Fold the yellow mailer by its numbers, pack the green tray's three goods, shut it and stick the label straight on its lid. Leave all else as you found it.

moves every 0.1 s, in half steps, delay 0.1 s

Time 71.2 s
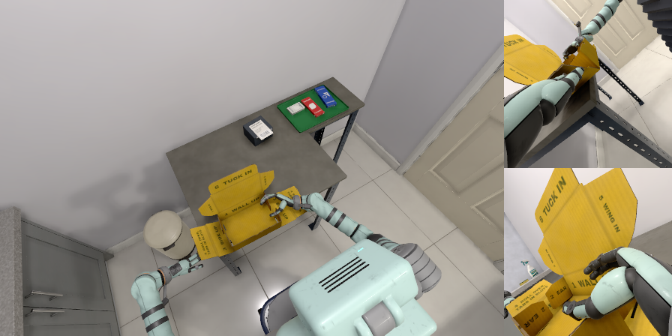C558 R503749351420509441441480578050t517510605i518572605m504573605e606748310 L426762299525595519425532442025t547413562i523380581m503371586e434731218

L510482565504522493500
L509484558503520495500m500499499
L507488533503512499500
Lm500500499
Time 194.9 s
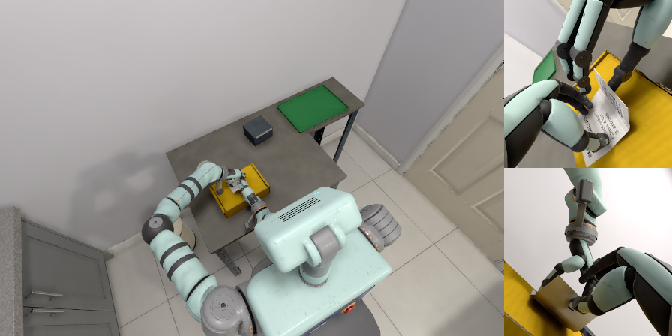C558 R476735372458550576472413541021t512519606i518553605m504552605e574748339 L470746382501600500416501446042t513488604i517433605m504435606e421680308

Rt500512497 Lt500497500i501501501
Rt500511497 Li500502501
Rt501511497
Li501503500
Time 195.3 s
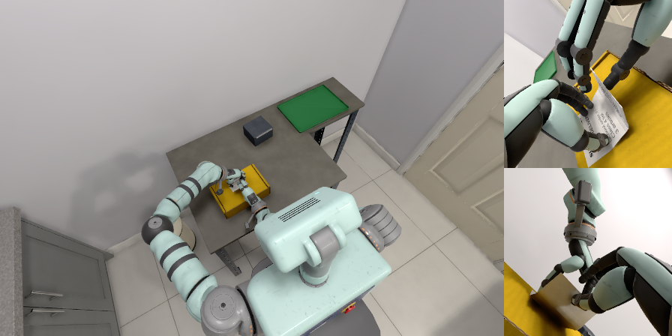C558 R476735372459550576472413541016t512524605i518553605m504552605e574748339 L470745382501600501416502446040t512487604i518433605m503436606e420681308

Rt501507498
Rt500498501 Li501503500
Rt500494502 Lt501499500
Rt500493502 Li500502500m501500500
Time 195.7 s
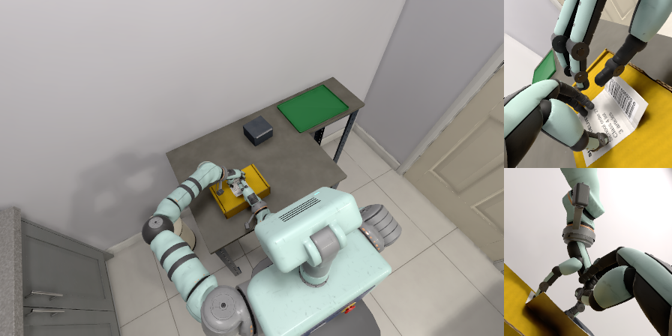C558 R476734372458550576472413541008t513532603i518553605m504552605e574748339 L470746382501600500416501446038t512486604i518435606m503436605e421681308

R518490492 L499500497
R548476479 L500488496
R573472493492488493500t500493500i500505500m500506501e573488525 L508484486
R583478523483470481500t500488500i500511500m500512501e611446585 L520486472i499500500
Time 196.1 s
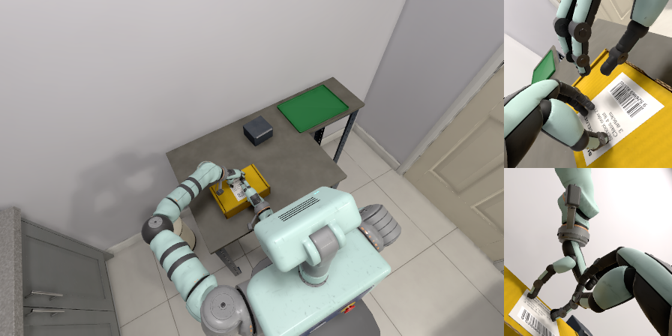C558 R481732370458550576472414542014t513526605i518553605m504552605e578749338 L470746382500600500416500446037t513486604i518437606m504436605e420680308

R582486555479456472500t500484500i500516500m500516500e634392625 L518502476500498500500
R575490579476450468500t500482500i500518500m500517500e640340631 L511518488i500499500
R571490574475454470500t500481500i500518500m500518500e626324595 L505518496500500500500
R564488549477460476500m500513500e600316563
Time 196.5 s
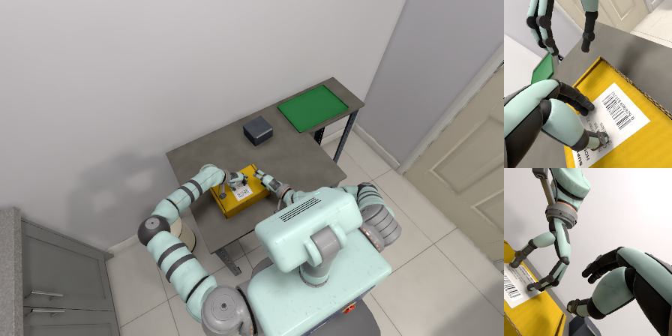C558 R498730380450568553444428540044t513511605i518568606m504568605e605728360 L473746378500600500416500446036t513485604i517437606m504436605e419679307

R560492531480464478500e564278554 L497506496i500498500
R562496537480466478500e531266535 L497500496t499500500m499499501
R565494552479468477500e510310506 L497494496t499500500i500498500
R562494553479468477500e504372493 L499486497i500498500
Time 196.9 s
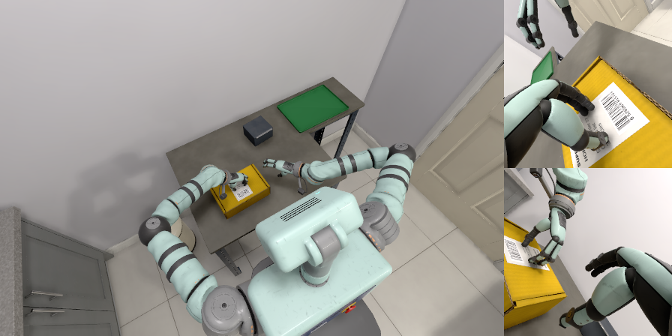C558 R511729388451583528423444530070t513498605i518580606m504580605e621682372 L473746378500600500416500446036t513485604i518437605m504436605e419679307

R545496534485476482500 L508482486i500499500
R523498513492490489500 L517486470i500501500
L520492463i500501500
L519498462
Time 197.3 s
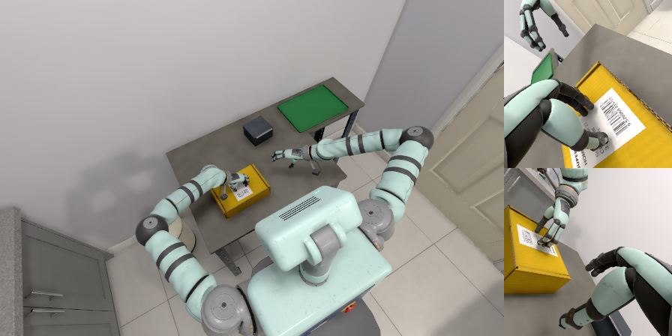C558 R521729396458590511413457522070t513497605i518580606m504581605e622664370 L474744376500600500416500446037t512485604i518435605m503436606e418676306

L513508473
L507520488
L503518495
L499506497
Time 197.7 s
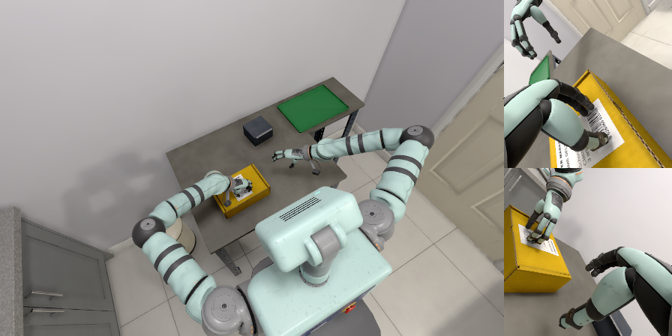C558 R521729396459591510412458522070t513497605i518580606m504581605e621664370 L478746370500600500416500446037t512486604i518436605m503436606e417675305

Lm501499500
hold
Lt501500500
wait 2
Lm500500501
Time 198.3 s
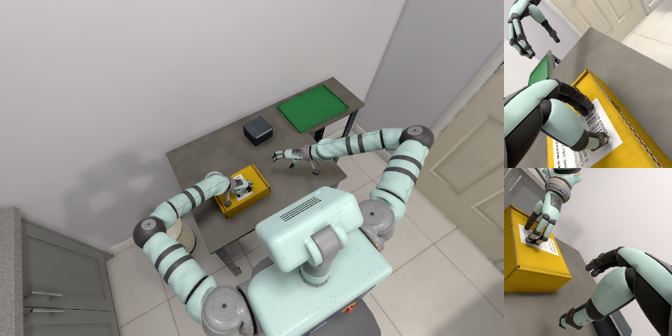C558 R521729396459591510412458522070t513497605i518580606m504581605e621664370 L478747370500600500416500446037t512485604i518436605m504436605e417675305

hold
R497496496
R495496497 Lm500499501
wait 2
R499498497 L497494496
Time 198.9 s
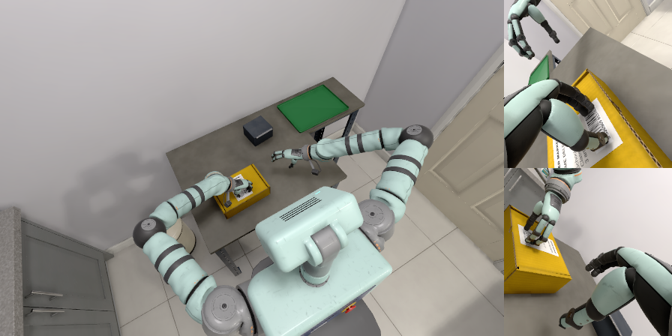C558 R520729396459591510412458522070t513497605i518580606m504581605e621664370 L478747370500600501416500446037t512485604i518436605m504436605e417675305

L495482502
L483480527e507500508
L466486552m500501500e515516518
L459490566e523528524
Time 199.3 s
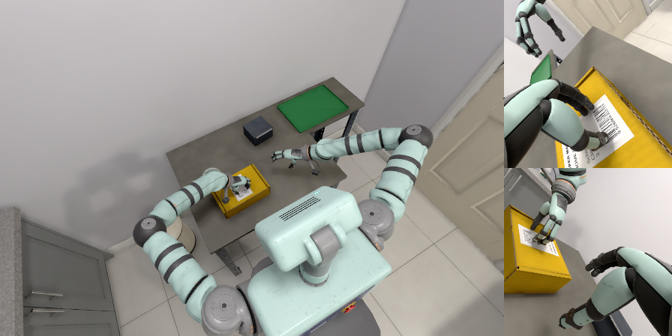C558 R520729396459591510412458522070t513497605i518580606m504581605e621664370 L475744374500600500416500446037t513486604i518436605m504435606e417675305

L460496563
L476510539
L489522515
L496516503
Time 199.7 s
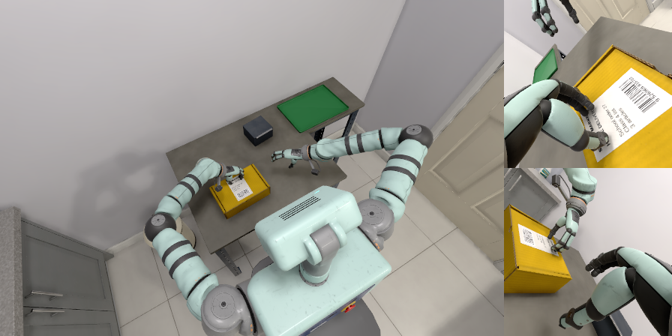C558 R520729396459591510412458522070t513497605i518580606m504581605e621664370 L468746386500600500416500446037t513486604i518436605m504436606e422681310

hold
Lt499500500
Lm500499500
R498498499
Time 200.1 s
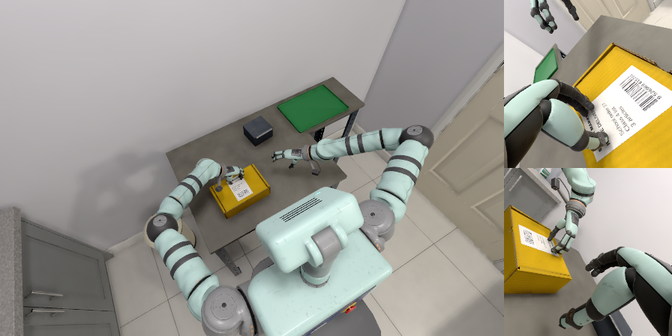C558 R521729396459591510412458522070t513497605i518580606m504581605e621664370 L469746386500600501416501446036t513486604i518436605m504437605e423682310

Lm499498500
Lm499498501
hold
L497502496
L496478495
L492452489500498500500t499503500i500496500m500495501
L474442460505488496500t500509500i500491500m500491500
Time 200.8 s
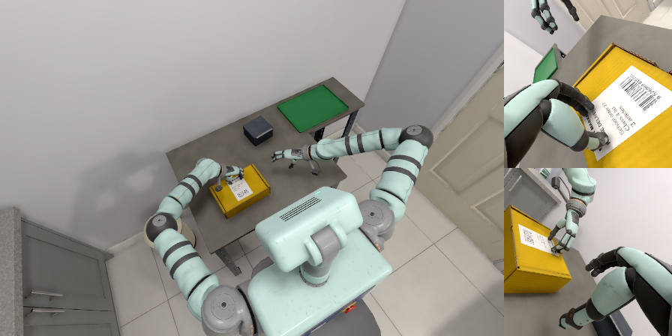C558 R521729396459591510412458522070t513497605i518580606m504581605e621664370 L468746386500600500416500446037t513485604i518436605m503436605e422681310

L451446427509478491500t500514500i500486500m501487500e430452420
L436458405511472488500t501514500i500487500m501487499e423454391
L429468394512468486500i500491500
L427472393512466486500m500496500
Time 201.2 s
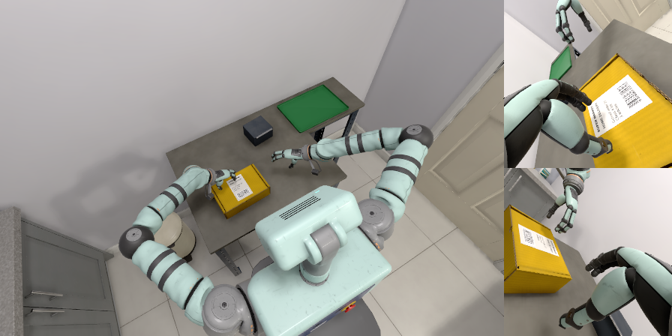C558 R521729396459591510412458522070t513497605i518580606m504581605e621664370 L459734374505600507425508434061t512497605i518423605m503423606e409671293

L429474394511468488500t500502500
L429474394511468488500
L436476400511470488500
L462484437507480492500
